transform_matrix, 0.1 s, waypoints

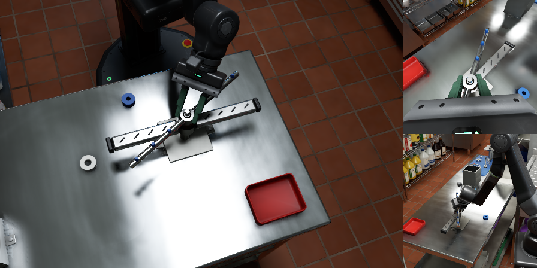R 532 -207 128, 39 -53 -76, -80 -60 0, 31. Camera 894 -469 985, -32 28 -90, 52 85 8
matrix: 0.452 -0.802 0.390 0.532 -0.606 -0.597 -0.525 -0.207 0.654 0.001 -0.756 0.128; gripper: 0.031

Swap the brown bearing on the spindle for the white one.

matrix: 0.450 -0.803 0.391 0.533 -0.606 -0.597 -0.526 -0.206 0.656 0.000 -0.755 0.129; gripper: 0.001
